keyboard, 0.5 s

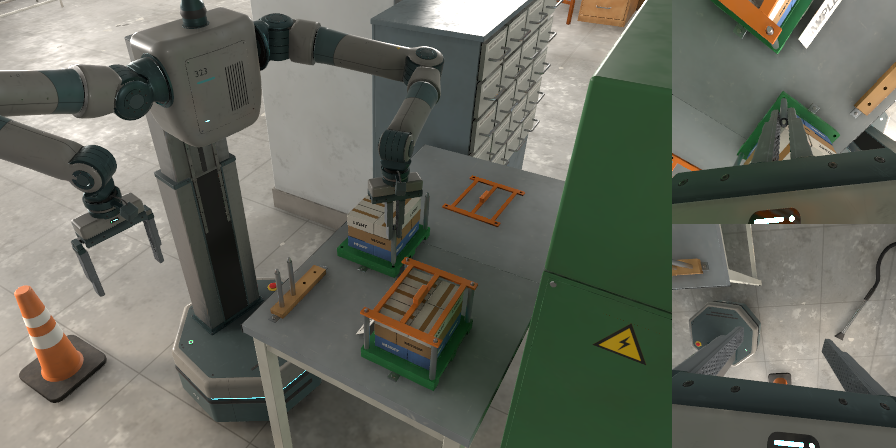R -474 787 883, 0 100 0, -71 0 -71, 128. L 111 921 1154, 0 100 -1, -98 0 -21, 13. Base. Camera 1070, -3 61 79, 100 4 0

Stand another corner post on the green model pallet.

L> f13 s1 x13
